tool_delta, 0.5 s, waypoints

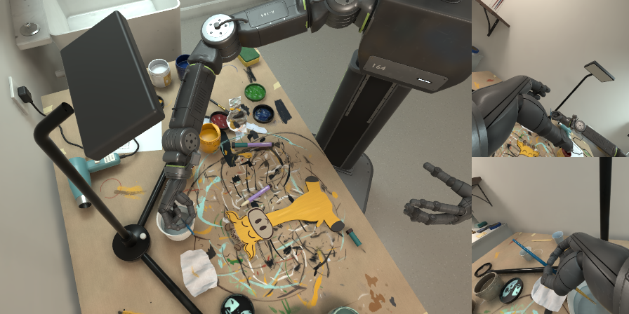R -82 748 235, 52 53 -67, -80 3 -60, 0, tips 15 31 91, 16 44 92, 5 38 54, -9 35 48, -18 35 44. L 358 521 247, -83 9 56, 56 11 82, 81, tips 13 10 103, 18 -89 104, 3 -89 105, -11 -90 102, -24 -88 86. Camera 917, 4 87 49, 100 -4 0

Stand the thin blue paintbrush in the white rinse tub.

R430502521500497493501t501504498i501497498m500500501r500500500l500500500 L500500500500500500500
